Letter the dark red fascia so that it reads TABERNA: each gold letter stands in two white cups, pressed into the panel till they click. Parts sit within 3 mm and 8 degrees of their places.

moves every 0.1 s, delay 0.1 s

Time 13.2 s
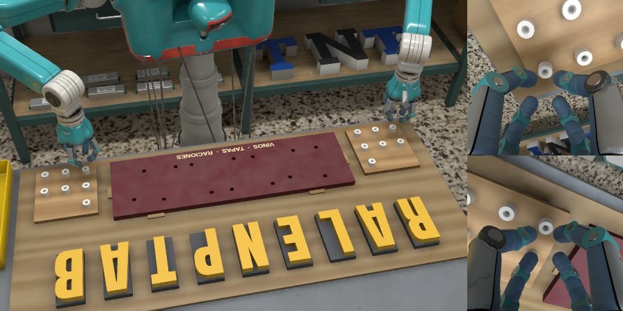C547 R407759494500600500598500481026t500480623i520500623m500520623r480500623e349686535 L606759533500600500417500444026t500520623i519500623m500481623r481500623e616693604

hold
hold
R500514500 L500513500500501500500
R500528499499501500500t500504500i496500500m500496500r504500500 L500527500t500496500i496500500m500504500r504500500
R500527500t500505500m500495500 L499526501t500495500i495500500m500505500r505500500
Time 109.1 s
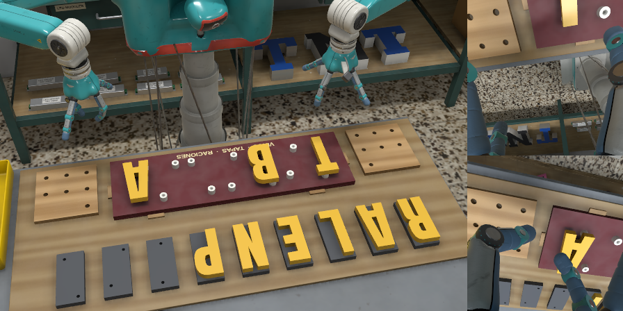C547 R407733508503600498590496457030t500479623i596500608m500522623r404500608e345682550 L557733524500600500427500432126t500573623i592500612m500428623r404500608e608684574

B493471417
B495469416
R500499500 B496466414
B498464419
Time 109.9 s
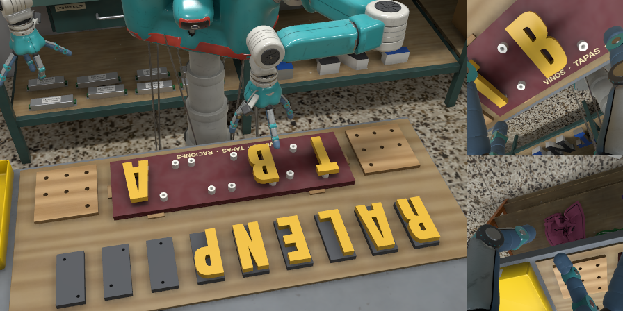C547 R369734548502600497562496422030t500479623i596500608m500522623r404500608e332682613 L510733497500600500404500471126t500573623i592500612m500428623r404500608e579684519

B503454467
R501498501 B502452467
B502451474
R501499499 B502450478
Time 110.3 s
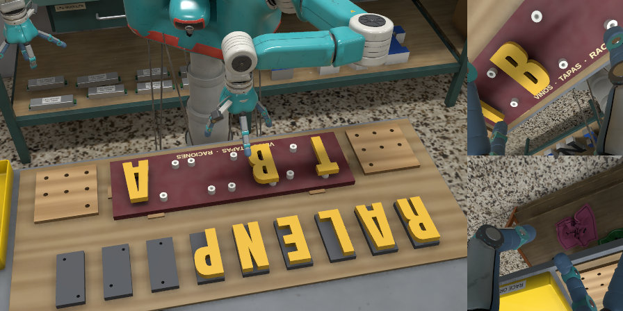C547 R364734558502600497554496416030t500479623i596500608m500522623r404500608e333682626 L499733493500600500402500480126t500573623i592500612m500428623r404500608e570684508

B502449485
L501499501
hold
hold
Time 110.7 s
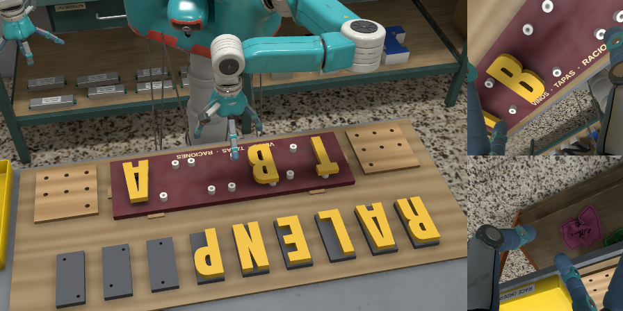C547 R363734560502600497552496414030t500479623i596500608m500522623r404500608e334682629 L496733491500600500401500483126t500573623i592500612m500428623r404500608e567684505

R500499500
hold
hold
hold
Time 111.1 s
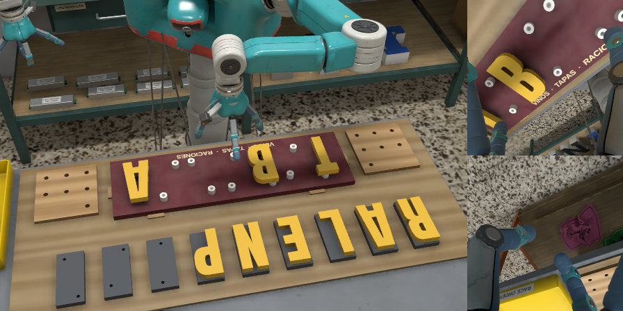C547 R363734559501600497552496415030t500479623i596500608m500522623r404500608e334683628 L497733492500600500402500483126t500573623i592500612m500428623r404500608e568684506

hold
L511501495t500497500m500502500 B500500500
L523503491t500488500m500510500
L532505488t500488500m500511500
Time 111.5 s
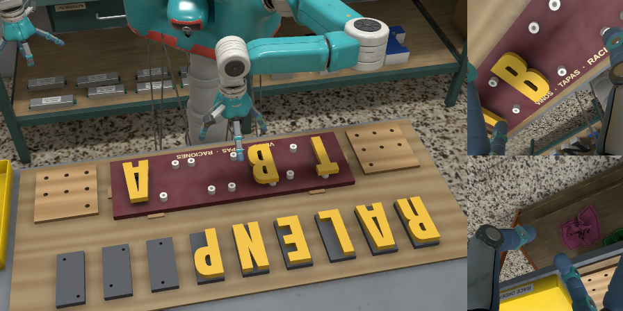C547 R363734559502600497552496415030t500479623i596500608m500522623r404500608e334683629 L501735489500600501401500483123t500568623i592500612m500431624r404500608e571684508

L538506484t500489500m500510500
L539508482t500493500m500510499
R500499499 L539507482t500495500m500510500
L539506483500499500500t500495500m500511500
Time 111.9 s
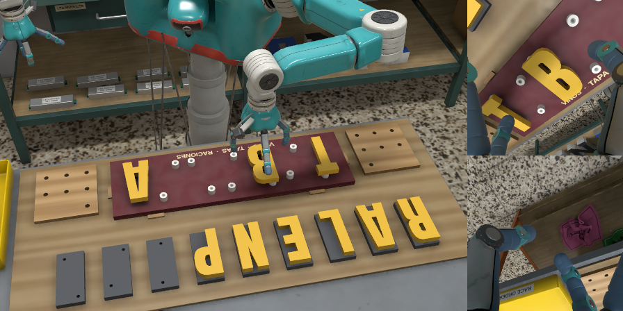C547 R363734559502600497552496415030t500479623i596500608m500522623r404500608e334683628 L518738482500600500401500483098t500556623i592500612m500445623r404500608e582683515

L539507484t500495500m500512500
L539507483t500493500m500511500
L539507483t500493500m500510500
L539507483t500492500m500505500
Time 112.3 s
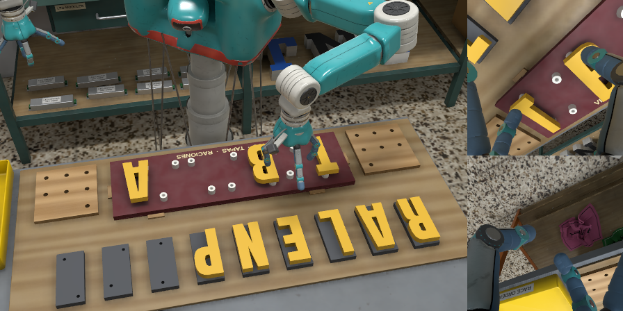C547 R363734559502600497552496415030t500479623i596500608m500522623r404500608e334683628 L535742474500600501402500482078t500549623i592500612m500457623r404500608e589681521

L538507483t500493500m500504500
L538507483t500493500
R500499501 L538507483t500498500i504500497m500508499
L538507483t500489498i502500499m500521495r502500502
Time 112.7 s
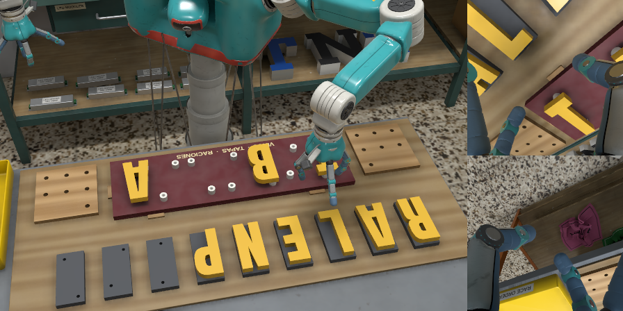C547 R363734559502600497552496415030t500479623i596500608m500522623r404500608e334683628 L552745466500600501402500482066t500541623i593500612m500462623r404500608e593681525

L539507483t500498500i503500497m500499500r500500499
L539507483i502500498
L538508483i503500497
L538510484i502500498r497500497e497503496
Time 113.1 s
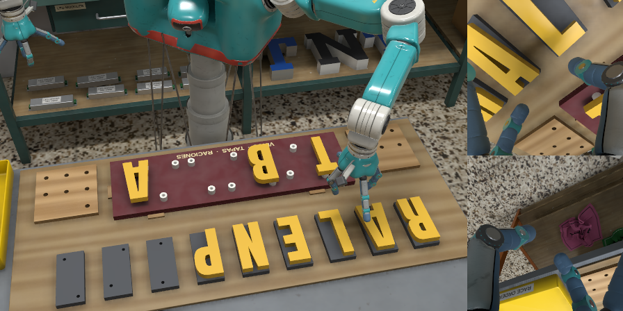C547 R363734559502600497552496415030t500479623i596500608m500522623r404500608e334683628 L569749458500600501402500482062t500538623i593500611m500463623r406500611e593683525

L535512485r497500497e496507494
L526516488499499499500e496510494
L517520494i502500498
L508513497
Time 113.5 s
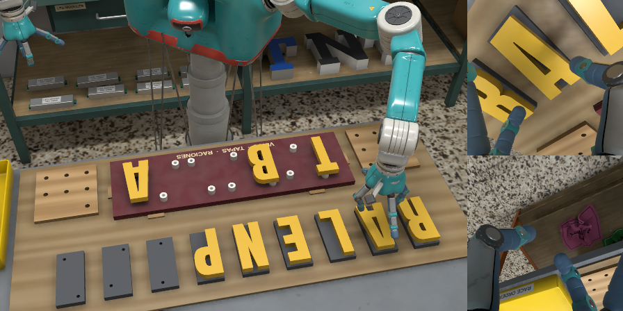C547 R363734559502600497552496415030t500479623i596500608m500522623r404500608e334683628 L581757453500600500402500481064t500539623i592500612m500461623r407500611e592687523

Li502500498
Li502500498
Li502500498
L500501501
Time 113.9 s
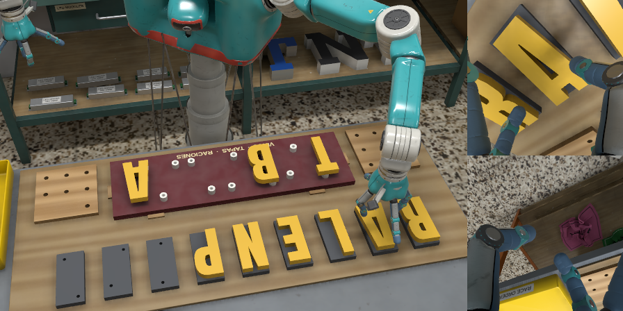C547 R363734559502600497552496415030t500479623i596500608m500522623r404500608e334683628 L582758453500600500402500481064t500539623i590500613m500461623r407500611e591687522

L498516500
L497530499500501500500t500495500i506500495m500504500r497500497
L498528499m500505500
L500518500t500495500i506500495m500505500
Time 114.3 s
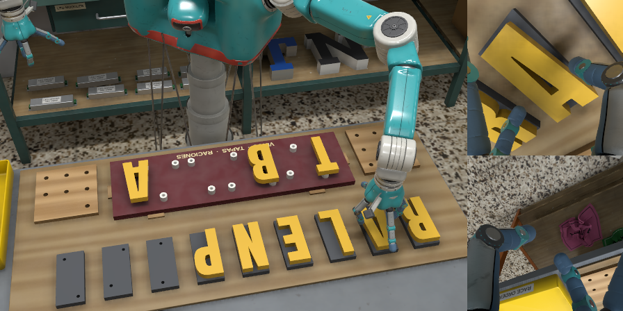C547 R363734559502600497552496415030t500479623i596500608m500522623r404500608e334683628 L581768452500600500402500482059t500536623i593500611m500463623r407500611e590692520

L500507501t500494500m500505500
L500501501t500494500m500506500
Lt500494500
Lt500493498m500510497r497500497
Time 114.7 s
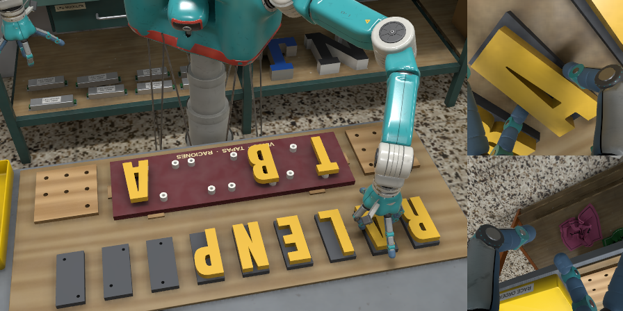C547 R363734559502600497552496415030t500479623i596500608m500522623r404500608e334683628 L581770452500600500402500482050t500531624i596500609m500467624r407500611e590693520

Lt500478490i498500502m500531485r499500499
Lt500466479i495500504m500546468r501500501
Lt500463475i493500506m500549462r504500503
L500497501m500549462r504500503
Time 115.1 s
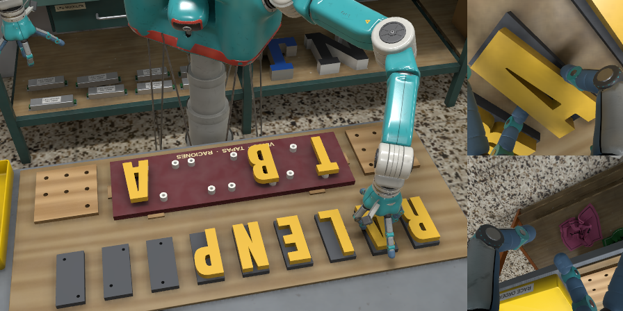C547 R363734559502600497552496415030t500479623i596500608m500522623r404500608e334683628 L581770452500600500402500482045t500528622i592500612m500469623r409500613e590693520

L500489501i495500504r505500503
L500479501t500465477i495500504r505500503
L499471502r505500503
L495467506i497500502r506500503
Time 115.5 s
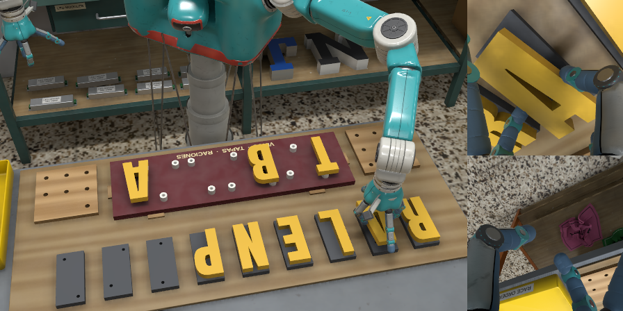C547 R363734559502600497552496415030t500479623i596500608m500522623r404500608e334683628 L581763452500600500402500482045t500527622i587500616m500468623r415500617e591690521

L483474519r506500503
L472484531r506500503
L467492537i498500501r506500503
L466496538500500501500
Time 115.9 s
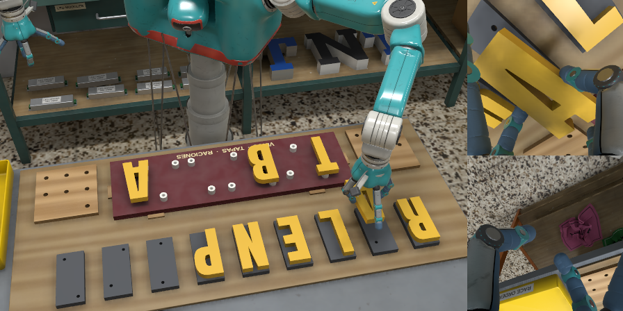C547 R363734559502600497552496415030t500479623i596500608m500522623r404500608e334683628 L570756464501600500402501482045t500527622i584500618m500468623r422500621e596681528

L464499539
L464499539i497500502
L465499539
L465499539
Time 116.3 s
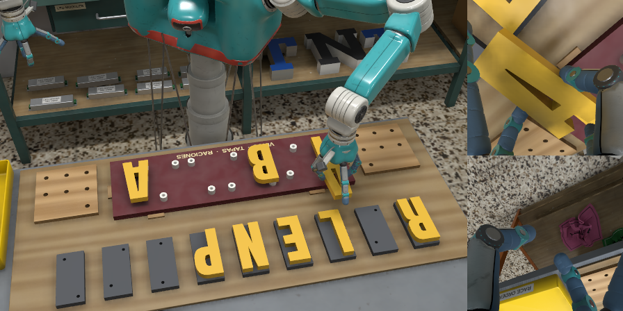C547 R363734559502600497552496415030t500479623i596500608m500522623r404500608e334683628 L554756481500600500402500482045t500527622i582500619m500468623r425500622e598677533

L464500539i499500500
L465500538i501500499
L469500534
L474500528i498500501m500550461
